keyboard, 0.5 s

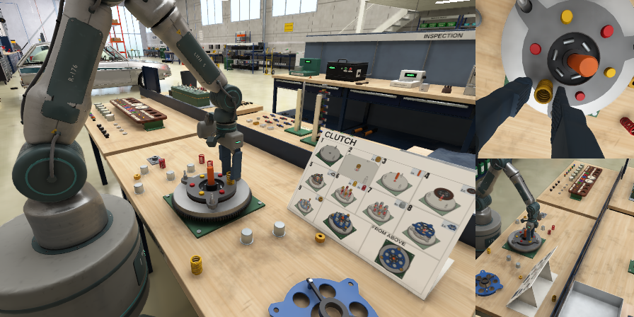R -38 386 731, 0 100 1, -60 -1 80, 34. Base. Camera 494, 0 42 91, 100 1 0

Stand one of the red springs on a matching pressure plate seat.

> a33 r20 w84
